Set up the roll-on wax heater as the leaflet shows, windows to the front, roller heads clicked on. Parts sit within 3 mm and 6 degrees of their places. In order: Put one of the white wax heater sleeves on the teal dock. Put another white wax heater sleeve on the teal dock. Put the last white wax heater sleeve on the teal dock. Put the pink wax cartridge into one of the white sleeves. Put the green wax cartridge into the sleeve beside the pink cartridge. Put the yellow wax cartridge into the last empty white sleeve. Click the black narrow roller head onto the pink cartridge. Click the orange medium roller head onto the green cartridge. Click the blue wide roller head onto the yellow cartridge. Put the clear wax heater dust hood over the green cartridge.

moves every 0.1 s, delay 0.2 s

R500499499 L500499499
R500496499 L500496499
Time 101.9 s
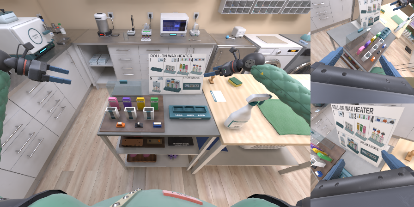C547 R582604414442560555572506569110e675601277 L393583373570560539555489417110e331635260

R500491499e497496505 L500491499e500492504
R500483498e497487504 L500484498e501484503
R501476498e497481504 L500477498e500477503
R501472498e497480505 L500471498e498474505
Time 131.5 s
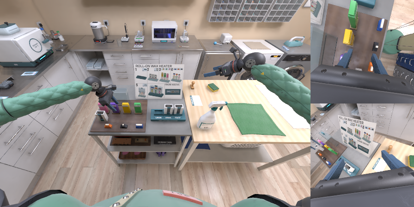C547 R582603413442560555572506569110e675600276 L426656385538592499498500400057e318585295

L446511494
L457516495
L475519496
L492517498
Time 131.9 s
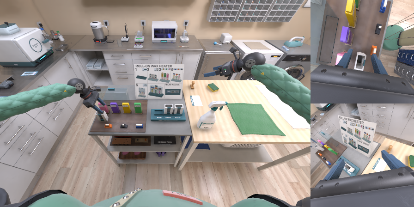C547 R582603413442560555572506569110e676601276 L403658384539592499498500400057e311579282

L499508499
hold
hold
hold
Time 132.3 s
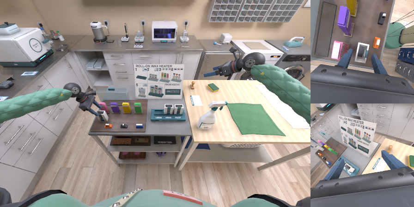C547 R582603413442560555572506569110e676601276 L397665383539592499498500400057e311580280

hold
hold
L501499499
hold
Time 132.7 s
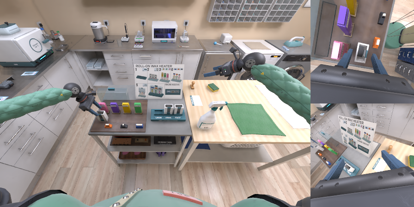C547 R582603413442560555572506569110e676600276 L396665383539592499498500400057e310580280

hold
hold
L503505499
L505513499
L506517499
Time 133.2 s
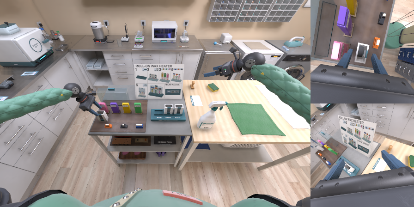C547 R582603413442560555572506569110e676601276 L397665383539592499498500400057e310580280

L505516499
L503511499
L502506499e504504508
hold
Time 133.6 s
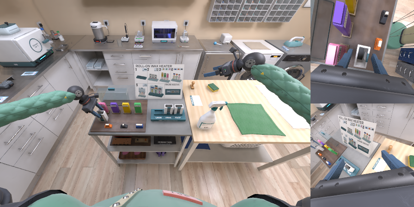C547 R582603413442560555572506569110e676601276 L399671383539592499498500400057e312583281

hold
hold
L500499499500499501467
hold
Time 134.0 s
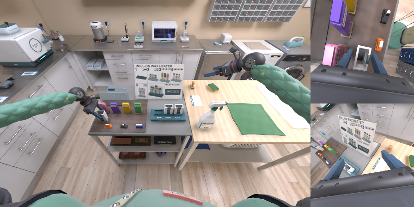C547 R582603413442560555572506569110e676600276 L399673383539592499498500400057e312583282

L500498499500500500500
hold
hold
hold
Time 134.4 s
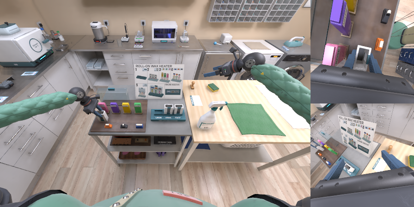C547 R582603413442560555572506569110e676601276 L399673383538592499499500400036e312583282

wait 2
L501489499
L502478499
L507464500
L513455500
L524453501
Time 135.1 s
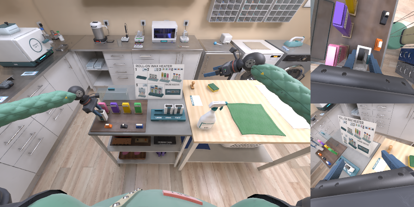C547 R582603413442560555572506569110e676601276 L399669383538592499499500400036e312582282

L536457503
L548466505
L554476505500501500500e518511537
L556485505e522512541
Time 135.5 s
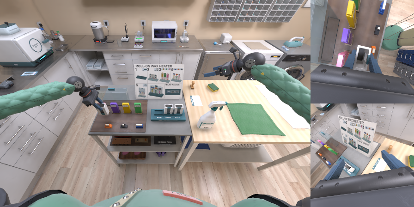C547 R582603413442560555572506569110e676601276 L408652384538593500499500400036e312579285

L558489505
L558492504500500499500
L558493504
L559492504
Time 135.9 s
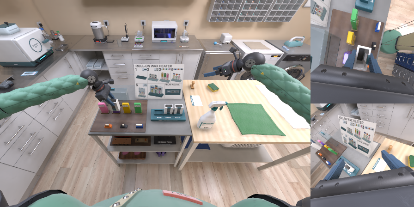C547 R582603413442560555572506569110e675601276 L431645386538593499498500400036e319583299

L558492505
L557493505
L557493505e539512541
L558493505e542509542
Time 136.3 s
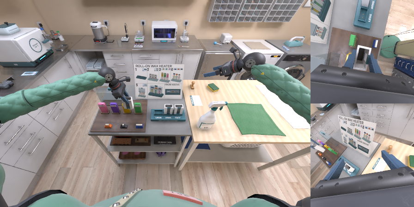C547 R582603413442560555572506569110e675600276 L455642389538592499498500400036e332590314

L557494504
L556498504
L554504504
L550516504
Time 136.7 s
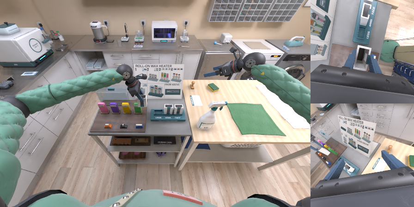C547 R582603413442560555572506569110e675600275 L479640391538592499498500400036e347594330

L543527503
L529536502
L515538500
L504531499
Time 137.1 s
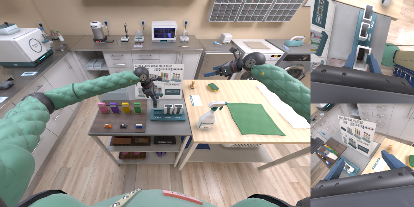C547 R581603413442560555572506569110e674600275 L500647393538592499498500400036e364601340

L500521498
L499509499
hold
hold
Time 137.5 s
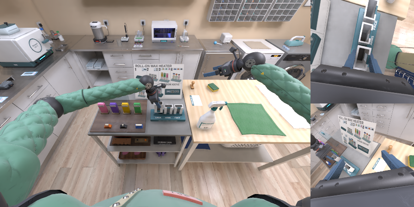C547 R581603412442560555572506569110e675600275 L505660393539592499498500400036e368607340

hold
hold
hold
hold
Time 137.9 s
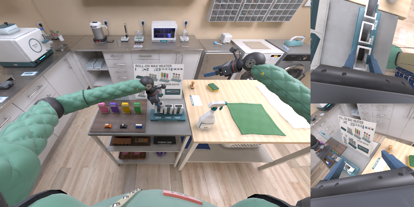C547 R581603413442560555572506569110e675600276 L505661393538592499498500400036e369608340

hold
L498499499
L497499499
hold
hold
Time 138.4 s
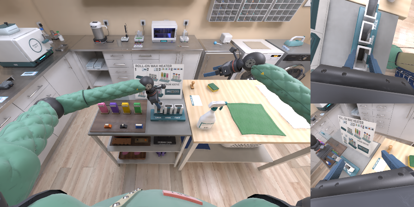C547 R581603412442560555572506569110e675600276 L505661393538592499498500400036e369608340

hold
L499499498
L500501498500499500500
L500503499
L499504499
L499504499
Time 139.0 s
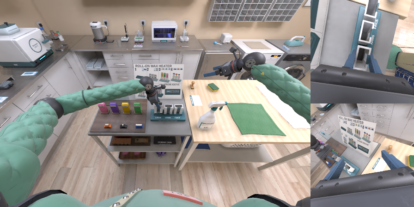C547 R581603413442560555572506569110e675600276 L504662393538592499499500400036e368608340

L499504499
L499503499
L499503499
L499503499
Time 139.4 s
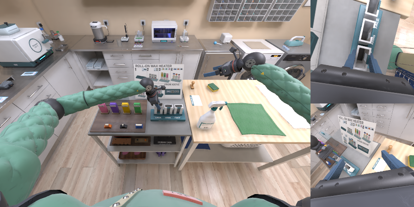C547 R581603413442560555572506569110e675600276 L505664393538592499499500400036e369609339

L499503498
L499503499
L499503499
L499502499
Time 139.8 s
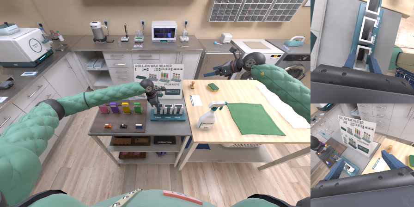C547 R581603412442560555572506569110e675600276 L505666393538592500499500400036e369610339

hold
hold
L499500499500500500518
hold
hold
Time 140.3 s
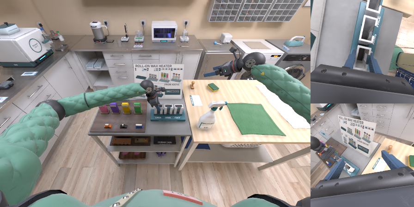C547 R581603413442560555572506569110e675600276 L505668393538592500499500400036e369610339

hold
hold
hold
L499493498
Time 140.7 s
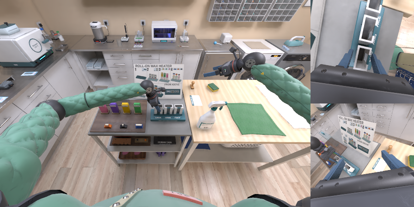C547 R581603413442560555572506569110e675600276 L505668393538592499499500400054e369611339

L499483498
L491476500500497500500
L477475500500491500500
L463481500500485500513
L456487501501482500500
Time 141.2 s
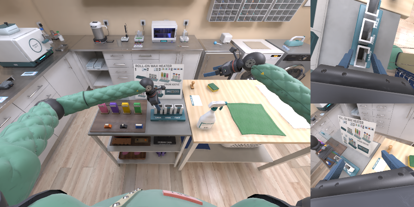C547 R581603412442560555572506569110e674600275 L503662393538592500501500400054e368608339

L453492502501481500500e468492479
L452495501500481500500e470492478
L453496501500481500500e472493478
L454497502500481500500
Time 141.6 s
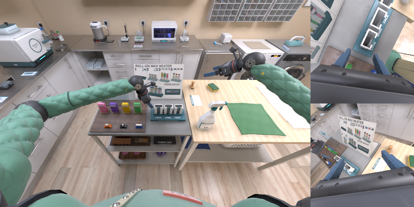C547 R581603412442560555572506569110e675600276 L487657394537592510525501403067e354604331

L452497502500480500500
L452497501500481500500
L451498501500481500500
L452498501501481499500
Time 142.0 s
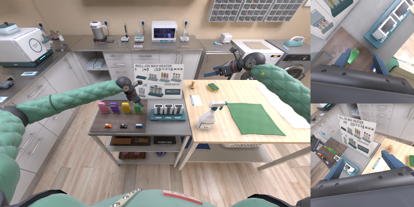C547 R582603413442560555572506569110e675600276 L468656396533592520550500414067e341601320

L451498501501480500500
L451498501500480500500e480489478
L451498501500481500500
L451499501500481500500
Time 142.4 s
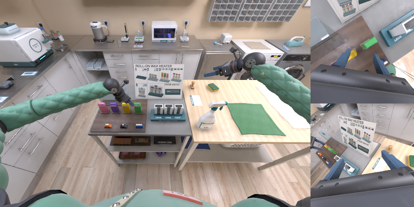C547 R582603413442560555572506569110e675600276 L449655397527592529572501431067e330598308

L451499501500481500500
L451499501500480500500
L451499501501480500500
L451500500501480500500
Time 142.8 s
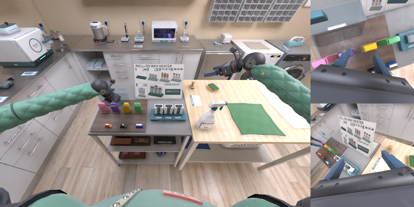C547 R582603413442560555572506569110e675600276 L429655398518592534588500453067e322593298

L451501500500481500500e489490483
L452502501500481500500e491489487
L459505502500484500500
L470508502500488500500
